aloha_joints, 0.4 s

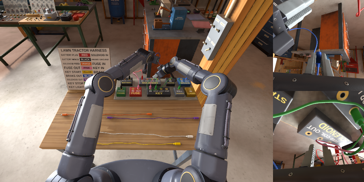R joints 11 62 19 52 -10 44 -51, 737 -144 83, 41 44 -80, -73 68 1, 18. L joints -18 73 23 36 -47 30 10, 784 -128 197, 71 -41 -58, 50 87 0, 11. Torso joints 542. Base. Head 0 49. Camera 53 -1 693, 66 0 -75, 0 -100 0
[-0.313, 1.281, 0.394, 0.623, -0.828, 0.526, 0.167, 0.10, 0.185, 1.088, 0.336, 0.899, -0.173, 0.767, -0.884, 0.17, 0.542, 0.000, 0.000, 0.000, 0.001, 0.851]

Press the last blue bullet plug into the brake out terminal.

[-0.312, 1.282, 0.397, 0.619, -0.826, 0.530, 0.161, 0.00, 0.150, 1.164, 0.312, 0.823, -0.186, 0.760, -0.862, 0.17, 0.542, 0.000, 0.000, 0.000, -0.001, 0.851]
